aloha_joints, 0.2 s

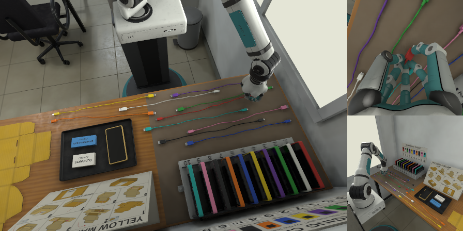R joints -42 46 87 10 41 52, 513 443 858, 0 15 -99, 95 -30 -5, 4, tips 0 -14 145, 35 -12 146, 8 9 146, -1 4 148, -4 -4 150. Torso joints 675. Base. Camera 843 25 1599, -38 6 -92, 20 98 -2
[-0.727, 0.809, 1.517, 0.176, 0.716, 0.908, 0.03, 0.000, -0.014, 0.145, 0.035, -0.012, 0.146, 0.008, 0.009, 0.146, -0.001, 0.004, 0.148, -0.004, -0.004, 0.150, 0.675, 0.000, 0.000, 0.000]

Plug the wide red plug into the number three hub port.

[-0.712, 0.778, 1.548, 0.241, 0.694, 0.843, 0.00, 0.000, -0.006, 0.140, 0.021, -0.007, 0.141, -0.002, -0.002, 0.137, 0.009, -0.012, 0.137, 0.015, 0.005, 0.137, 0.675, 0.000, 0.000, 0.000]
